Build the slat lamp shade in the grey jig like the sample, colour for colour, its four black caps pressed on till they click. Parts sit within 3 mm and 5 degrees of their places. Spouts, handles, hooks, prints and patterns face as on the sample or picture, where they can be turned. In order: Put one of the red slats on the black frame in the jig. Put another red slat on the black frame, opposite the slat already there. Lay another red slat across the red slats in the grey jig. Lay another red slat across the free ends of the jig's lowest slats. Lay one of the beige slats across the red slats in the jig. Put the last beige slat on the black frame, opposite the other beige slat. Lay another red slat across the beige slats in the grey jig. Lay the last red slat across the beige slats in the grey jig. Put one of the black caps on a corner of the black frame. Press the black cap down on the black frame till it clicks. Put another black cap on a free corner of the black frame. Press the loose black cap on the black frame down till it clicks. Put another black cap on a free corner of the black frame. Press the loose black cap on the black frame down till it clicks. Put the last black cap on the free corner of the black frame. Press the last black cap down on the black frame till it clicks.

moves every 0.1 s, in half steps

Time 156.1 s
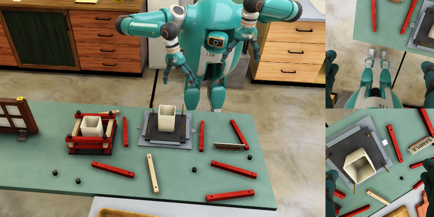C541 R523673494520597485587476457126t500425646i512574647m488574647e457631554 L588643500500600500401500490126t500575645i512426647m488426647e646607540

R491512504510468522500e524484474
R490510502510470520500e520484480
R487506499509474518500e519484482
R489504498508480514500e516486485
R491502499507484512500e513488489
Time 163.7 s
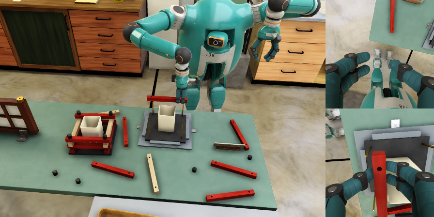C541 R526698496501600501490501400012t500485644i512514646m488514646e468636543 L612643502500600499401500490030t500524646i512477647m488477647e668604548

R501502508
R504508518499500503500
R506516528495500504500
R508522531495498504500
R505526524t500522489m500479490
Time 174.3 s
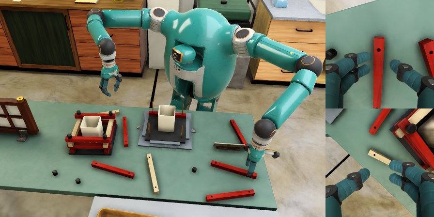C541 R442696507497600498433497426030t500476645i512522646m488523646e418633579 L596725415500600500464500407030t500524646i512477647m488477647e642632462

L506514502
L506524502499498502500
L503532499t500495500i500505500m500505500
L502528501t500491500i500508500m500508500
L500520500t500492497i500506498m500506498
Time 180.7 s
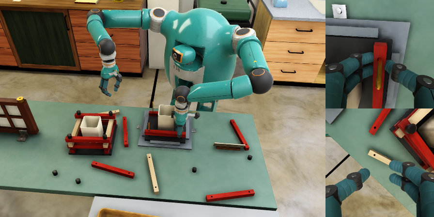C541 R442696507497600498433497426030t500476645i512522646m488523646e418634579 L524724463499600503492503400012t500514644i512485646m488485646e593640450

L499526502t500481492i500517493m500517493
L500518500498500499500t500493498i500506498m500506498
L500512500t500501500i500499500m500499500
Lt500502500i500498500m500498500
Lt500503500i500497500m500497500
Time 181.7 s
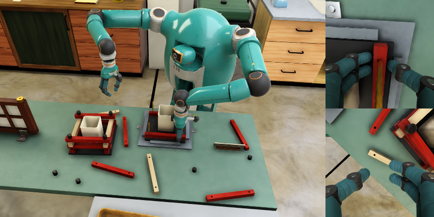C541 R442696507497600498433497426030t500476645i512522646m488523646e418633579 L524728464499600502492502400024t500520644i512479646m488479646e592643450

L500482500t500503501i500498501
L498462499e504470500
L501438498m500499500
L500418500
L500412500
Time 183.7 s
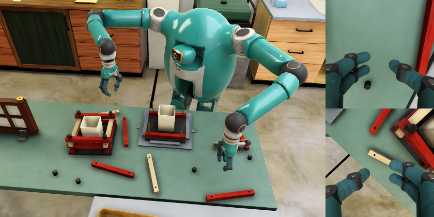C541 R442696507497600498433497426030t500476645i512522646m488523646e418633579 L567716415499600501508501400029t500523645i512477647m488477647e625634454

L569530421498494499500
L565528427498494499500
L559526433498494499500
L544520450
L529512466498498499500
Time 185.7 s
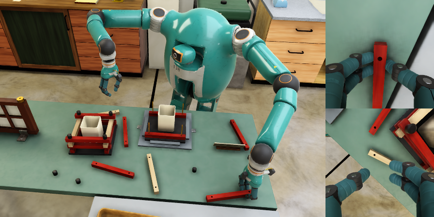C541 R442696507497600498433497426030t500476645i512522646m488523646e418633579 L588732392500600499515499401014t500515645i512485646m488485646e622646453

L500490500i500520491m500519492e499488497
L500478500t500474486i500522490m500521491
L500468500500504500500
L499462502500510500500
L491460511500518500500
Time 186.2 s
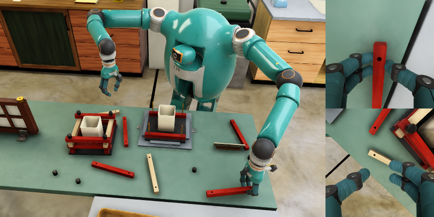C541 R442696507497600498433497426030t500476645i512522646m488523646e418633579 L588726392500600499512499401012t500514644i512485646m488485646e623642453

L484462521500526500500
L477466533502532501500
L470468540502536501500
L466474547500536500500
L462478552500536500500
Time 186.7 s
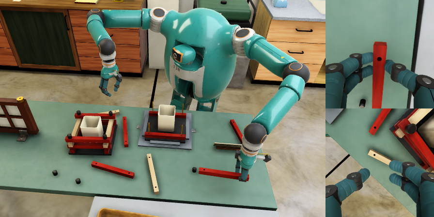C541 R442696507497600498433497426030t500476645i512522646m488523646e418633579 L581717401500600499482499402012t500514644i512485646m488485646e628635455

L460480555502536501500
L459482557502536501500
L459482557500536500500
L460482555500536500500
L459484557502536501500
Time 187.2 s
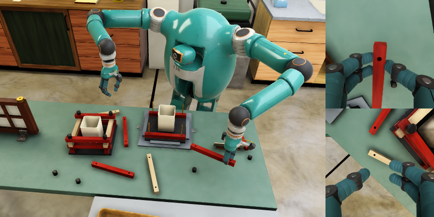C541 R442696507497600498433497426030t500476645i512522646m488523646e418633579 L569712418500600499447499415012t500514644i512485646m488485646e630632456

L459484557502536501500
L459482557502536501500e489486498
L459482557502536501500e486486496
L459482557500536500500
L461486558500536500500
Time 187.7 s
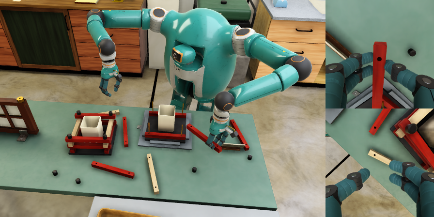C541 R442696507497600498433497426030t500476645i512522646m488523646e418634578 L558707434500600499421499438012t500514644i512485646m488485646e627629455

L457482556502536501500
L459484557502536501500t500475487
L459482557502536501500
L459482557500536500500
L459484557500536500500
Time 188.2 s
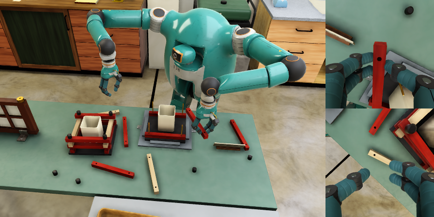C541 R442696507497600498433497426030t500476645i512522646m488523646e418633579 L548703448499600500406499465012t500514644i512485646m488485646e621628453

L459484557502536501500e462490493
L459482557502536501500
L460482555502536501500
L463486550500532500500
L469488542500526500500
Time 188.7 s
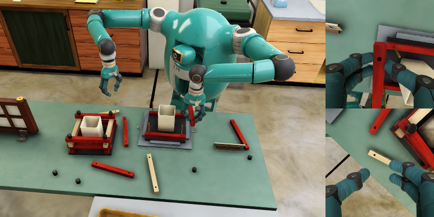C541 R442696507497600498433497426030t500476645i512522646m488523646e418633579 L537698463499600500400499498012t500514644i512485646m488485646e610626451

L479492529500518500500
L489496517502510501500
L496498507502506501500
L499498502
hold
L500500500
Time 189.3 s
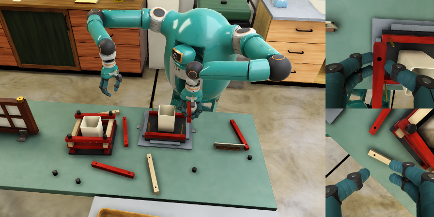C541 R442696507497600498433497426030t500476645i512522646m488523646e418633579 L534697467499600501400499508012t500514644i512485646m488485646e606626451

L498500499
L491502499499500497500
L482506498500500496500
L472512496502500494500
L465518495500500493500t500476488
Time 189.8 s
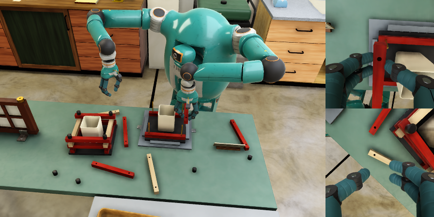C541 R442696507497600498433497426030t500476645i512522646m488523646e418633579 L529699467502600501400502508012t500514644i512485646m488485646e601627450

L474522496499500494500
L489524498
L497522501
L500516500
L500514500
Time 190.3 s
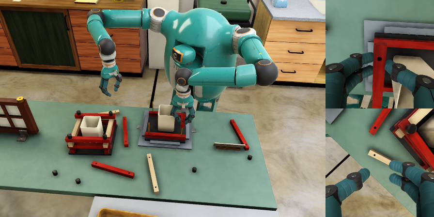C541 R442696507497600498433497426030t500476645i512522646m488523646e418633579 L527704466504600500400504508012t500514644i512485646m488485646e596630450

L500514500
L500512500
L500508500
L500504500
L500502500
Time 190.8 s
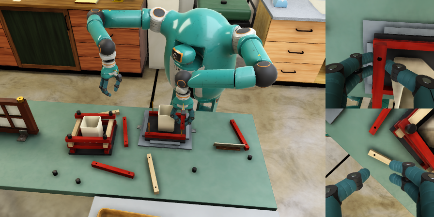C541 R442696507497600498433497426030t500476645i512522646m488523646e418633579 L527707466504600500400504508012t500514644i512485646m488485646e595632450

hold
hold
L500508500
L500518500503500499500
L499532502
L499538502
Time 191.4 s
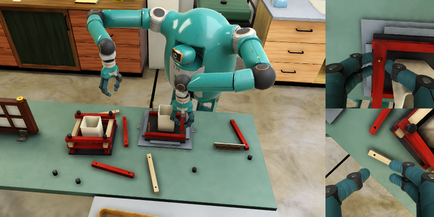C541 R442696507497600498433497426030t500476645i512522646m488523646e418633579 L527711467504600502400504508012t500514644i512485646m488485646e595634450

L500544500e494518498
L502542501
L500534500
L500524500t500482492i500517493m500515494
L499518502t500494498i500506498m500505498
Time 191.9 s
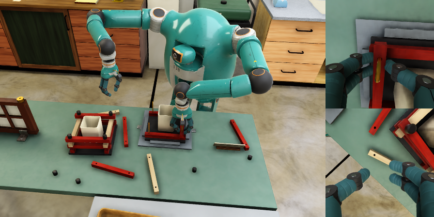C541 R442696507497600498433497426030t500476645i512522646m488523646e418633579 L527721467504600502400504508013t500515644i512485646m488485646e593639450

L499510502t500501500i500499500m500499500
L500504500t500502500i500498500m500498500
Lt500503500i500497500m500497500
Lt500504500i500496500m500496500
Lt500506500i500495500m500495500
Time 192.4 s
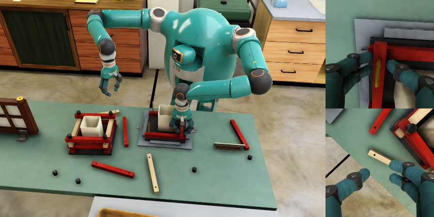C541 R442696507497600498433497426030t500476645i512522646m488523646e418634579 L527722467504600502400504508022t500519645i512481646m488480646e593640450

hold
hold
R503502495500502500500 L500492500t500502501
R507504485500504500500 L500480500
R512508470500510500500 L500456500
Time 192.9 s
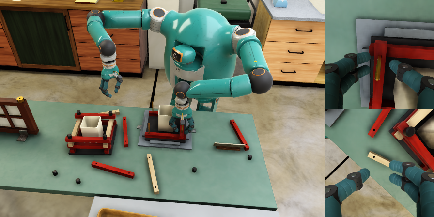C541 R443696505497600498432497427030t500476645i512522646m488523646e418634577 L527720467504600502400504508029t500524645i512478646m488477646e593639450

R520514453501516498500 L500434500
R528520437501522498500 L501424498m500500501
R532524423500528500500 L502422497
R535528415500530500500 L520440487
R536530416501530498500 L542468475
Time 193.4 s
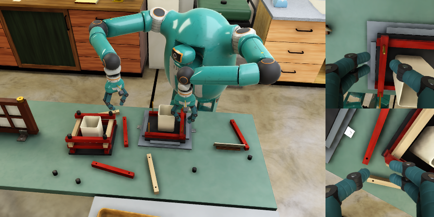C541 R450702488498600500418498443030t500476645i512522646m488523646e424640558 L528702466504600501400504508030t500524646i512478646m488477647e598629450

R535536418500532500500 L565490461
R535540418498532499500 L583498451e588486511
R532546428498532499500 L589500445e591486517
R528554437498534499500 L592500445e590488522
R520560453498530499500 L587502449
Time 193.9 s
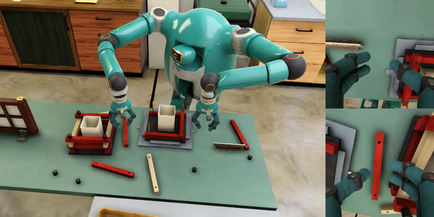C541 R459714467500600500404500471030t500476645i512522646m488523646e437648539 L550700452504600502400504508030t500524646i512478646m488477647e621626454

R512560470498524499500 L576502456
R505542482498518499500e520518487 L555498466
R502530494500512500500 L536500478
R501516498 L517500487
R499510502500502500500
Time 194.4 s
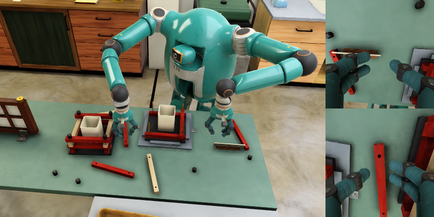C541 R461725463500600501401500486030t500476645i512522646m488523646e442654534 L564701444504600502400504508030t500524646i512478646m488477647e632625458

hold
R500498500
hold
hold
R500510496
R500522493499498502500
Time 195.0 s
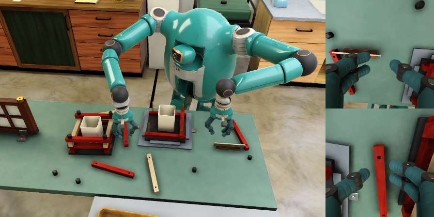C541 R461726462500600500401500486030t500476645i512522646m488523646e443654534 L564701444504600502400504508030t500524646i512478646m488477647e632625458

R502534494
R500538496t500503500i500497500m500497500
R499536497t500510500i500490500m500490500
R501526498t500506501i500496501m500496501
R500514500t500506498i500495498m500494498
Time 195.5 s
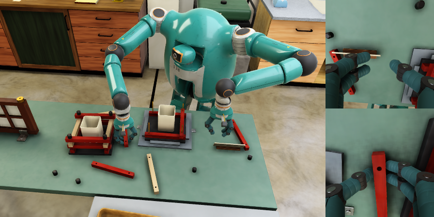C541 R461735461500600500401500485017t500483645i512517647m488517647e445659533 L563701444504600502400504508030t500524646i512478646m488477647e632625458

Rt500516493i500487495m500486495
Rt500526487i500479491m500479491
Rt500526486i500479491m500479491
R500498500t500526486i500479491m500479491
R500490500
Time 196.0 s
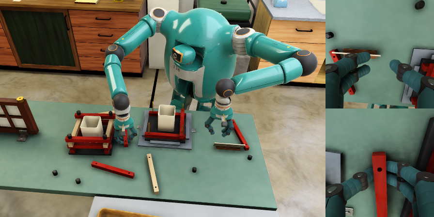C541 R461735462499600500401499485012t500485644i512515645m488515646e445659533 L564701444504600502400504508030t500524646i512478646m488477647e632625458

R500476500
R505454503
R515434507500502500500
R534424514500510500500e481456507
R551422525501516498500e484456506
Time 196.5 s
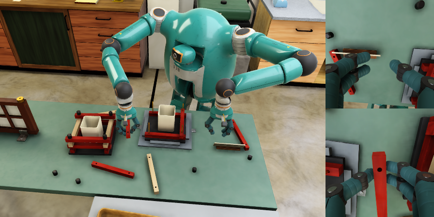C541 R466719464500600499401499490012t500485644i512515645m488515646e442652534 L563701444504600502400504508030t500524646i512478646m488477647e632625458

R562422530501518498500e488460504
R563422528501520498500e494462501
R556432528501518498500
R545442522501514498500
R533460516501510498500
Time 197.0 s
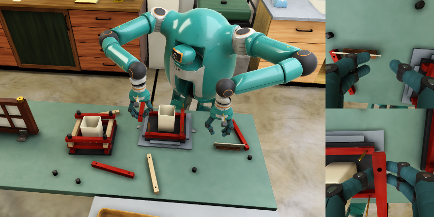C541 R481701471501600499400501505012t500485644i512515645m488515646e440643535 L564701444504600502400504508030t500524646i512478646m488477647e632625458

R518476509503506499500
R508488503
R503496499
hold
hold
R508504498
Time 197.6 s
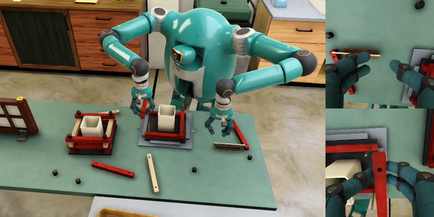C541 R482699472501600500400501507012t500485644i512515645m488515646e440641535 L563701444504600502400504508030t500524646i512478646m488477647e632625458

R518508495502502501500
R529516492502502504500
R532520490502500504500
R524526492
R512526496502500501500
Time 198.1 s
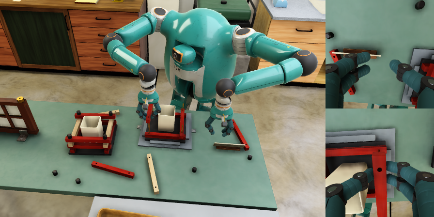C541 R489704470499600502400499508012t500485644i512515645m488515646e446643530 L564701444504600502400504508030t500524646i512478646m488477647e632625458

R504522498
R501516498
R502514501
R502514501
R500512500
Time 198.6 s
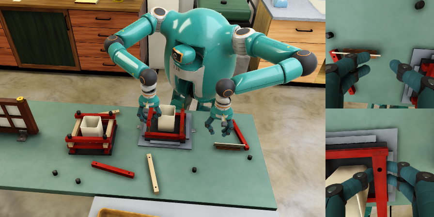C541 R490708469498600502400498508012t500485644i512515645m488515646e446646530 L563701444504600502400504508030t500524646i512478646m488477647e632625458

R500510500
R500506500
hold
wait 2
R498508499
R498518499
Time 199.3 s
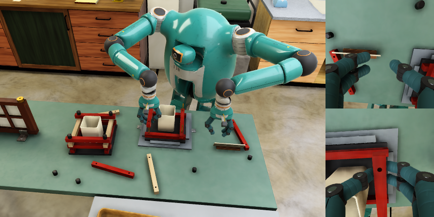C541 R490710469499600502400498508012t500485644i512515645m488515646e447647530 L563701444504600502400504508030t500524646i512478646m488477647e632625458

R500532500
R500540500499500502500
R498544499
R498542499e506516499
R500536500e506512499
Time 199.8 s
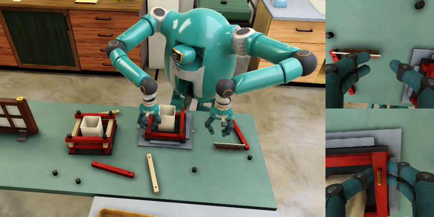C541 R489721469498600502400498508012t500485644i512515645m488515646e448652530 L564701444504600502400504508030t500524646i512478646m488477647e632625458

R500526500t500520491i500484494m500483493
R500518500500502500500t500507497i500494498m500494498
R498510499t500499500i500501500m500501500
Rt500498500i500502500m500502500
R500502500t500497500i500503500m500503500
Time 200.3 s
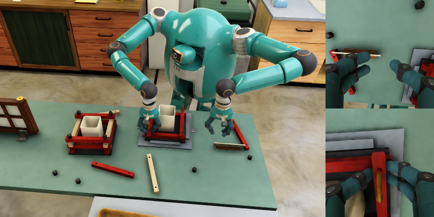C541 R489725469498600501400498509017t500483644i512517646m488517646e448654530 L564701444504600502400504508030t500524646i512478646m488477647e632625458

Rt500497500i500504500m500504500
Rt500494500i500505500m500505500 L500500500
Rt500493501
R500496500t500492502i500504501m500503500
R500486500t500493502
